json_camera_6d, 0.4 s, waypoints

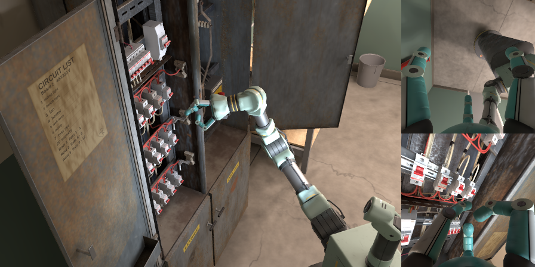R -44 -75 1439, -96 20 18, -2 61 -79, 9, tips 0 0 147, 17 9 108, -16 10 108. L 222 486 851, 5 76 65, -30 -61 74, 142, tips 0 82 147, 71 -41 147, -71 -41 147. Camera 2320, -5 -76 -65
{"right": {"position": [-0.044, -0.075, 1.439], "rotation": [0.266, 0.764, 0.588, -0.020, 0.614, -0.789], "gripper": 0.009, "thumb": [0.000, 0.000, 0.147], "index": [0.017, 0.009, 0.108], "middle": [-0.016, 0.010, 0.108]}, "left": {"position": [0.222, 0.486, 0.851], "rotation": [-0.954, 0.229, -0.196, -0.297, -0.607, 0.737], "gripper": 0.142, "thumb": [0.000, 0.082, 0.147], "index": [0.071, -0.041, 0.147], "middle": [-0.071, -0.041, 0.147]}}

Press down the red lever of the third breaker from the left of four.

{"right": {"position": [-0.064, -0.120, 1.455], "rotation": [0.221, 0.761, 0.610, -0.182, 0.647, -0.741], "gripper": 0.009, "thumb": [0.000, 0.000, 0.146], "index": [0.017, 0.009, 0.108], "middle": [-0.016, 0.010, 0.109]}, "left": {"position": [0.222, 0.486, 0.851], "rotation": [-0.954, 0.228, -0.196, -0.297, -0.608, 0.736], "gripper": 0.142, "thumb": [0.000, 0.082, 0.147], "index": [0.071, -0.041, 0.147], "middle": [-0.071, -0.041, 0.147]}}
